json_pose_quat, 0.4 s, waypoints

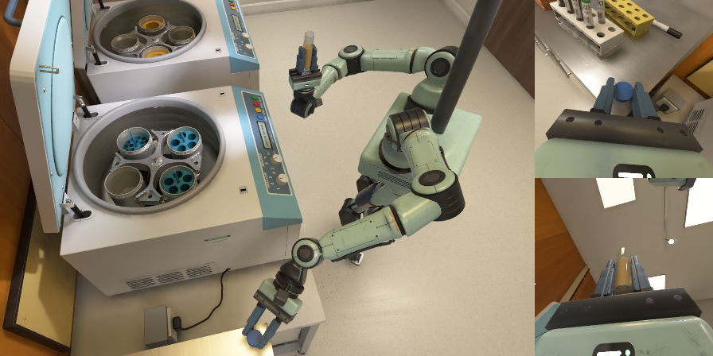R 329 141 1158, 0 0 100, -68 -73 0, 27. L 49 850 948, 9 85 -53, 99 -11 0, 34. Camera -72 990 1822, 31 -49 -82, -84 -54 0
{"right": {"position": [0.329, 0.141, 1.158], "rotation": [0.364, 0.001, 0.000, 0.931], "gripper": 0.027}, "left": {"position": [0.049, 0.850, 0.948], "rotation": [0.325, -0.649, -0.584, -0.362], "gripper": 0.034}}

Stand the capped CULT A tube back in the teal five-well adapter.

{"right": {"rotation": [0.358, 0.001, 0.001, 0.934], "gripper": 0.021}, "left": {"position": [0.073, 0.794, 1.018], "rotation": [0.306, -0.677, -0.551, -0.379], "gripper": 0.024}}
